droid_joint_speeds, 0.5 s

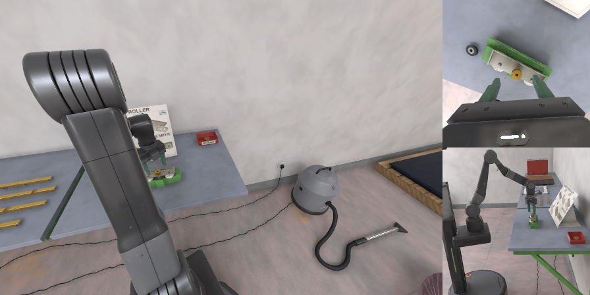R joints 3 31 89 -1 58 163, 529 -93 971, 3 -1 -100, 25 -97 2, 70. Torso joints 447. Base. Camera -94 -47 1503, 67 -43 -60, -54 -84 0

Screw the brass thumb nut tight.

[-0.07, -0.56, 0.45, -0.15, -0.47, 0.17, 0.36, 0.000, 0.000, 0.000, 0.000]
